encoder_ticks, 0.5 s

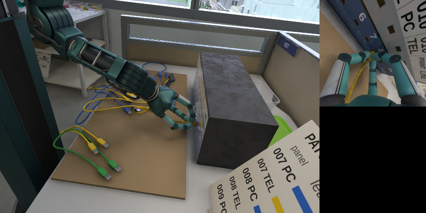R joints 22 -6 84 47 -67 9, 483 -38 54, 83 -4 -56, 24 -88 41, 7, tips 0 -16 150, 6 3 148, -11 6 150. Torso joints 762. Base. Camera 394 -535 442, -2 82 -57, 100 7 7
2295,1981,2998,2583,1283,2145,7,0,-16,150,6,3,148,-11,6,150,762,0,0,2048

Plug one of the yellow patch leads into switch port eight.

2291,1996,2977,2580,1286,2150,19,0,8,135,-20,-12,125,20,-12,123,762,0,0,2048
